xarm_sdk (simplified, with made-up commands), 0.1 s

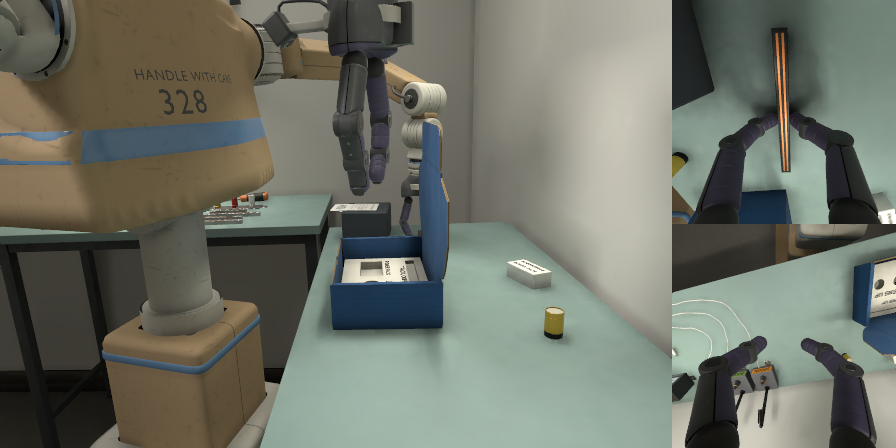R 368 -176 264, 0 0 -100, 0 100 0, 40, tips 0 -28 146, 0 28 146. L 315 456 20, -1 0 -100, 98 19 -1, 11, tips 0 14 146, 0 -14 147. Base. Camera 478 -574 320, -33 91 -24, 94 33 -5
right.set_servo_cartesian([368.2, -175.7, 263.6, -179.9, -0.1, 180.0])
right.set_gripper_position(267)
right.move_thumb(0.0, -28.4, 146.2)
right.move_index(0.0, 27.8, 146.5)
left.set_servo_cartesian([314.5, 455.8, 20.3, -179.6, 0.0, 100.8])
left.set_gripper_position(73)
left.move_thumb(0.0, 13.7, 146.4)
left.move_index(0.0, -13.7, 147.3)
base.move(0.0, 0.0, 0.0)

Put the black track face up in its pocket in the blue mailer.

right.set_servo_cartesian([368.4, -175.5, 263.5, -179.9, -0.1, 180.0])
right.set_gripper_position(270)
right.move_thumb(0.0, -28.7, 146.2)
right.move_index(0.0, 28.2, 146.9)
left.set_servo_cartesian([314.6, 455.8, 20.1, -179.6, 0.0, 100.8])
left.set_gripper_position(0)
left.move_thumb(0.0, -3.3, 138.3)
left.move_index(0.0, 10.3, 134.3)
base.move(0.1, 0.0, 0.0)
